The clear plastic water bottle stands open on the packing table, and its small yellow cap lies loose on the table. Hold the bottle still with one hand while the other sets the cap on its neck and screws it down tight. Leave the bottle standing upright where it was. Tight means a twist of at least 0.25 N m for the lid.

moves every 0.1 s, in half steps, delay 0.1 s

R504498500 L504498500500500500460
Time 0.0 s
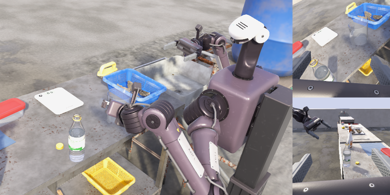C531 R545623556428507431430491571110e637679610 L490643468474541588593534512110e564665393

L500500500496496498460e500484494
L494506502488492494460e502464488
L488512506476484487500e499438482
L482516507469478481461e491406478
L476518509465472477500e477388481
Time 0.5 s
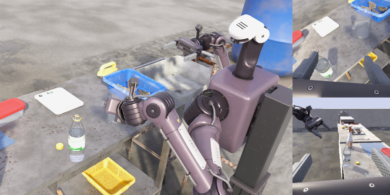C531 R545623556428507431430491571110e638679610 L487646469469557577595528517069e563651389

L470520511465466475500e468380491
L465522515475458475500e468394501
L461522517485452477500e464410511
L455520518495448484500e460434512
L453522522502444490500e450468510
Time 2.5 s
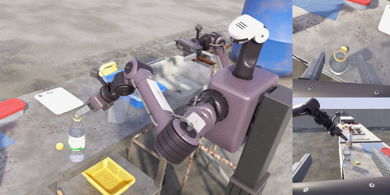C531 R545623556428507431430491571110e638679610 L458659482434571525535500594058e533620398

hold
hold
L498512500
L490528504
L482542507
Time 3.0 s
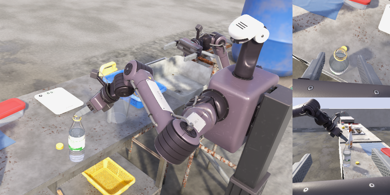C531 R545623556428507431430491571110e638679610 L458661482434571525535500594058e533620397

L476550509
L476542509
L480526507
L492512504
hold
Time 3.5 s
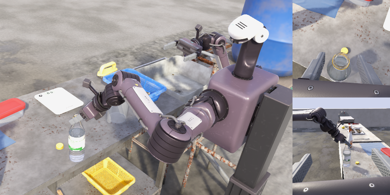C531 R545623556428507431430491571110e638679610 L451671484434571525535500594058e528621399

hold
L504496500498500500464
hold
hold
hold
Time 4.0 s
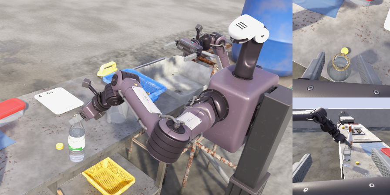C531 R545623556428507431430491571110e638679610 L451671484434571524535500594058e527621400

hold
L504498500
hold
hold
hold
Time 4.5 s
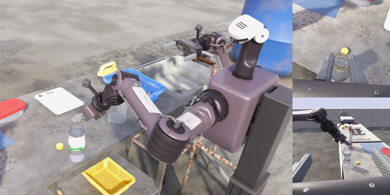C531 R545623556428507431430491571110e638679610 L451671484434571524535500594027e527621400

L504498500500500502495
hold
L502498500500500500500
hold
hold
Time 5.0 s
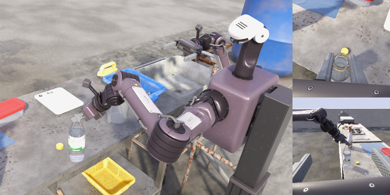C531 R545623556428507431430491571110e638679610 L451671484434571524535500594027e527621400

hold
L504492500
L504484500
L506478504
L510480510
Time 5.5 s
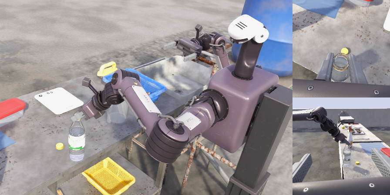C531 R545623556428507431430491571110e638679610 L451670485434571524535501594027e527622400

L517484521
L523492533
L528496547
L530496551e434552544
L523496537e455536534
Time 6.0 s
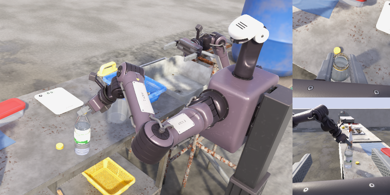C531 R545623556428507431430491571110e638679610 L456668493434571524535501594027e518628405

L515496519e479512519
L512492510e490498512
L512494506e496484506
L510496506e504468502
L510494510e510448500
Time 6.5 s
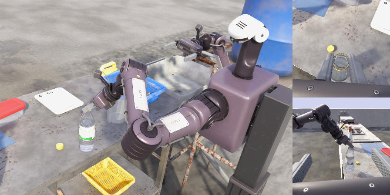C531 R545623556428507431430491571110e638679609 L459668498434571524534500594027e511630410

L510494512e510440504
L512494510e508448508
L510494508e506458510
L510496510e504462512
L510496510e502464512
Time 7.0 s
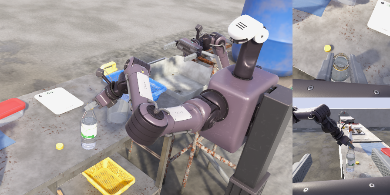C531 R545623556428507431430491571110e638679610 L461668502434571524535500594027e514617412

L510496508e502468512
L510496508
L512496512
L521494529
L530496545
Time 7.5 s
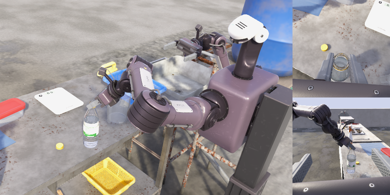C531 R545623556428507431430491571110e638679609 L463668505434571524534500594027e514610415

L532498547
L527500539
L519506525
L512508512
L506508504
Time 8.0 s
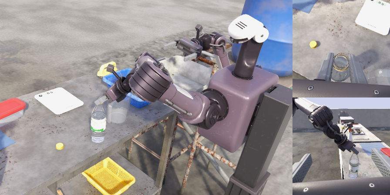C531 R545623557428507431430491571110e638679610 L469670515434571524535500594027e513595428

L502508500500500500527
hold
hold
hold
hold
